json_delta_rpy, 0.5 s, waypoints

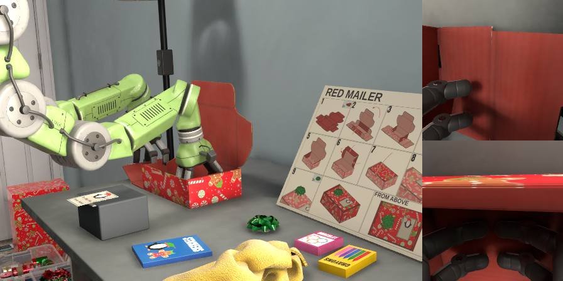R 570 -33 762, 18 5 -98, -98 -6 -18, 6, tips 18 -12 131, 18 10 130, -18 12 131, -18 -12 130. L 548 205 772, 1 -37 -93, -6 93 -37, 39, tips 19 28 131, 18 -28 131, -18 -28 131, -18 27 131. Base. Camera -95 -1250 1169, 49 85 -19, 86 -50 -5

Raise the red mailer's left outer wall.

{"right": {"position": {"x": -3.5, "y": -0.7, "z": -13.0}, "rotation": {"roll": 0.0, "pitch": 0.4, "yaw": -0.8}, "grip": 0.19, "thumb": {"thumb_x": 0.0, "thumb_y": -0.1, "thumb_z": 0.0}, "index": {"index_x": 0.0, "index_y": 18.9, "index_z": 9.6}, "middle": {"middle_x": 0.0, "middle_y": 4.5, "middle_z": 3.2}, "ring": {"ring_x": 0.0, "ring_y": 0.6, "ring_z": 0.1}}, "left": {"position": {"x": 2.3, "y": -25.5, "z": 30.0}, "rotation": {"roll": -6.5, "pitch": -0.4, "yaw": 0.0}, "grip": 0.32, "thumb": {"thumb_x": 0.0, "thumb_y": -0.3, "thumb_z": 0.0}, "index": {"index_x": 0.0, "index_y": -0.3, "index_z": 0.1}, "middle": {"middle_x": 0.0, "middle_y": 0.1, "middle_z": 0.0}, "ring": {"ring_x": 0.0, "ring_y": 0.4, "ring_z": -0.1}}, "base": {"forward": 0.1, "left": 0.0, "turn_left": 0.0}}
